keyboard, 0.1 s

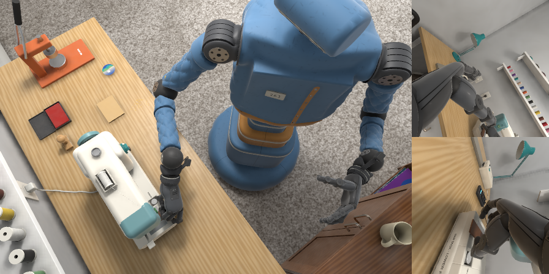R -139 1099 108, -50 79 -36, 47 -11 -88, 29, tips 17 15 108, 27 77 109, 6 44 74, -13 40 66. L 348 887 126, -98 -17 -11, -10 -7 99, 96, tips 17 13 122, 29 -106 124, 6 -107 125, -18 -107 121. Camera 1180, 0 94 33, 100 0 0

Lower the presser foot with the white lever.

R> d14 r13 s3 i1 e4 j1
